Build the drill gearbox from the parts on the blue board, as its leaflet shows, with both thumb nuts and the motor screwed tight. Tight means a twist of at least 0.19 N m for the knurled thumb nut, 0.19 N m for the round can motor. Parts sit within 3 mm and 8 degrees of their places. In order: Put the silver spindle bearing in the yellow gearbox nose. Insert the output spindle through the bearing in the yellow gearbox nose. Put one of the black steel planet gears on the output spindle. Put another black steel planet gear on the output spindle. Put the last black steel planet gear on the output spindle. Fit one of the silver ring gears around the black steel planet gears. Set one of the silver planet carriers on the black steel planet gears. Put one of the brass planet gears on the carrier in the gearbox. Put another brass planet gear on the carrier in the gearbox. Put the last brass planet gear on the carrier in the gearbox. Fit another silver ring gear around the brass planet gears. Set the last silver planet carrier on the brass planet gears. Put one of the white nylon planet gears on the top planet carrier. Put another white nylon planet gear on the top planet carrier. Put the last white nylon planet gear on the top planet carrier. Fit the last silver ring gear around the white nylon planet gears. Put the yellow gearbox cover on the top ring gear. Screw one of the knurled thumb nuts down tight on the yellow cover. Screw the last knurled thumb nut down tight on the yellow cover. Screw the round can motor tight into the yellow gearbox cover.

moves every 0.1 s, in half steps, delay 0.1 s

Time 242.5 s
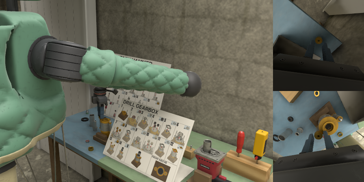C518 R454655610500600499549499413031e557584541 L446678732500600500531500595024e336587677

R501496497500392500500e501460518
R501498497500394500500
R501496497500392500500e500460516
R500498496500390500500
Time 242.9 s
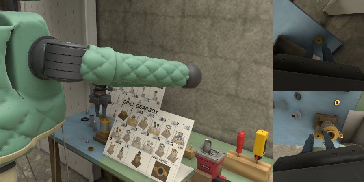C518 R454655610501600500596499471031e558575544 L446678732500600500531500595024e336587677

R499496498500416500500
R501498497500456500500
hold
R501498497
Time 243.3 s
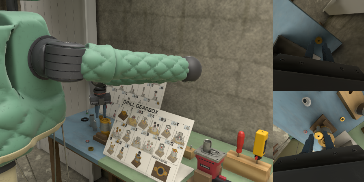C518 R454655610501600500596499529030e557569547 L446678732500600500531500595024e336587677

R499498498500500500500
hold
hold
R501498497500544500469e501516495
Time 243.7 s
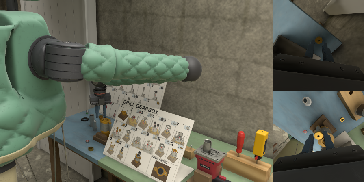C518 R454656610501600500596499529030e557569547 L446678732500600500531500595024e336587677

R501498497500586500500
R500498496500606500500e501540486
R501496497500608500500
R501498497500608500500
